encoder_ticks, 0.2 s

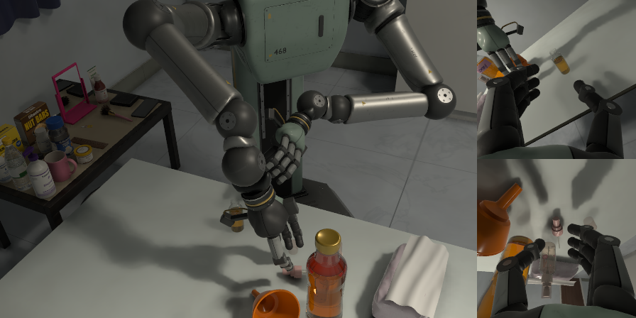R joints -58 146 37 82 -38 35 -10, 661 -257 789, 13 30 -95, -91 41 0, 36, tips 0 -28 145, 23 26 146, 0 26 146, -23 26 146. L joints 50 19 -92 125 18 -54 99, 422 -211 807, 57 -76 -30, -75 -35 -56, 56, tips 0 38 145, 23 -36 147, 0 -36 147, -23 -36 147. Torso joints 530. Camera 1321 -527 1551, -78 22 -59, 31 95 -6
1387,3710,2464,2979,1621,2451,1930,36,0,-28,145,23,26,146,0,26,146,-23,26,146,2613,2263,998,3465,2254,1434,3172,56,0,38,145,23,-36,147,0,-36,147,-23,-36,147,530

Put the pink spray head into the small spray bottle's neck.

1387,3710,2464,2979,1621,2451,1930,36,0,-28,145,23,26,146,0,26,146,-23,26,146,2508,2234,1017,3388,2362,1585,3301,56,0,38,145,23,-36,147,0,-36,147,-23,-36,147,530
